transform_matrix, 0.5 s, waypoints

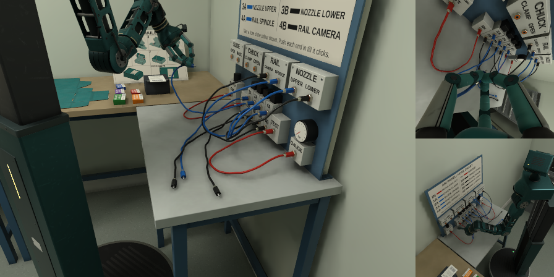R 458 -48 228, 15 -71 -69, -66 -59 46, 0, tips 0 -10 151, 1 0 146, -10 6 152. Base. Camera -360 -697 444, 73 50 -46, 57 -82 2
matrix: 0.736 -0.660 0.152 0.458 -0.386 -0.593 -0.706 -0.048 0.556 0.461 -0.691 0.228; gripper: 0.000; thumb: 0.000 -0.010 0.151; index: 0.001 0.000 0.146; middle: -0.010 0.006 0.152
base: 0.000 0.000 0.000

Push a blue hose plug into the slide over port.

matrix: 0.793 -0.432 0.429 0.575 -0.140 -0.815 -0.562 -0.058 0.593 0.386 -0.707 0.239; gripper: 0.033; thumb: 0.000 0.018 0.131; index: -0.023 -0.014 0.121; middle: 0.027 -0.015 0.116
